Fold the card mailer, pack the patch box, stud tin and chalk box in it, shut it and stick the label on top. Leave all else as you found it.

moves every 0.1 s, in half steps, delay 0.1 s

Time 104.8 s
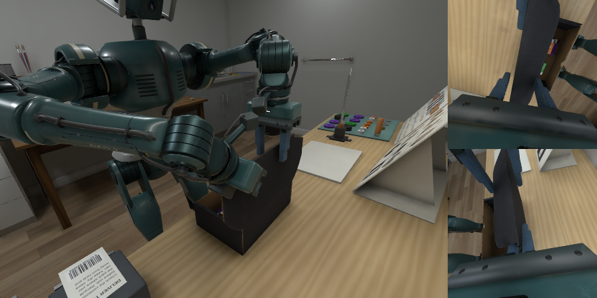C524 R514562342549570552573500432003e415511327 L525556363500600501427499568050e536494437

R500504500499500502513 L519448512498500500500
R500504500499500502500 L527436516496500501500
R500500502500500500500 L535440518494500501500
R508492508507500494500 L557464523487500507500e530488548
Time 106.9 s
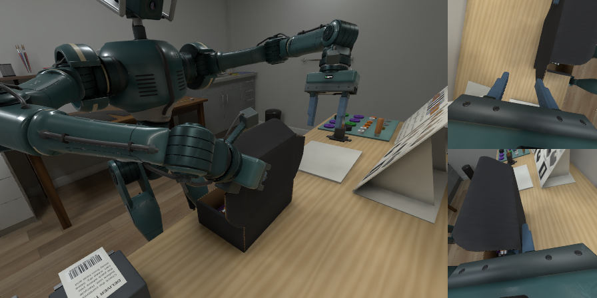C524 R518559346556558560573500432003e415515327 L561544376482594470427507568055e551498465

hold
L500530500499502504500
L500558500498502509500
L502570501497500511500
L502566501495500514500e503532503
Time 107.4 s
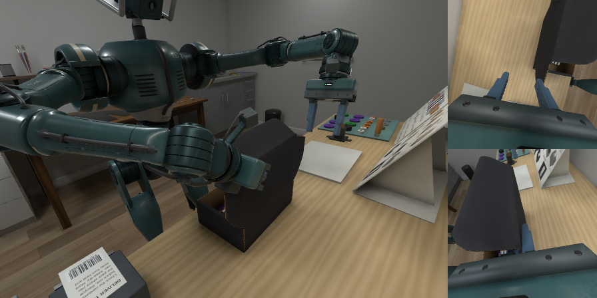C524 R518559346556558560573500432003e415515327 L560548376479593470427506568055e551502465

L500564502495500512500e503530503
L495560505497500511500e501538506
L480540521496500509500e508526531
L465518535492500508500
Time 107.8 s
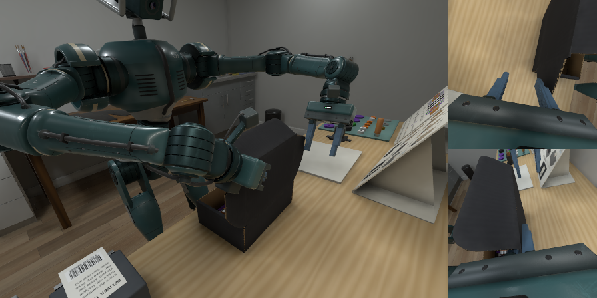C524 R518559346556558560573500432003e415515327 L560563377470590467427500568055e552509466

L448504533485500514500
L438504517480500519495
L433502494475502525500
L432500473473502525478
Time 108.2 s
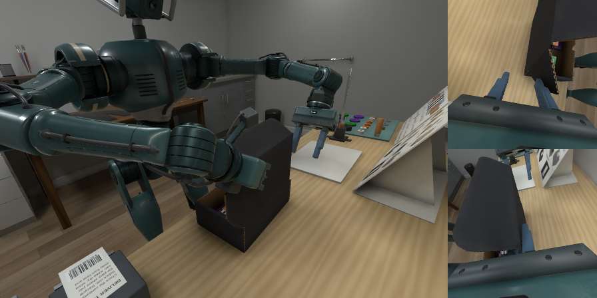C524 R517559347554558561575500434003e416515328 L551566383462582458426500568050e554514479

L442500458470502528500
L457500449468502530481
L469502450472506528500e489548470
L475500459477510522477
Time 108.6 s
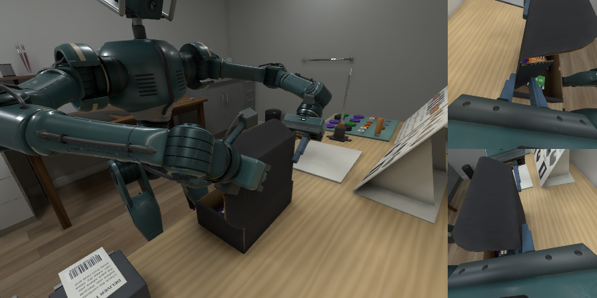C524 R517559345555558560574500432003e415515327 L539566375446562443427500568024e553524480

L485500473487508514500
hold
hold
hold
